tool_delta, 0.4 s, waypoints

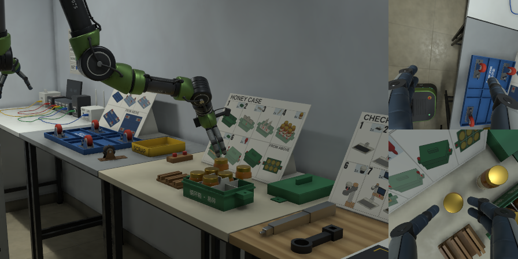R 82 397 1673, 34 94 3, 13 -1 -99, 53, tips 0 -35 146, 12 34 147, -12 35 147. L -822 258 2262, 2 97 24, 76 -17 63, 126, tips 0 75 145, 12 -74 147, -12 -74 147. Base. Camera 507, 0 19 98, 100 0 0

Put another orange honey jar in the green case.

R495499533500500500501t500500500i500501500m500500500 L500500500500500500500 B500500500
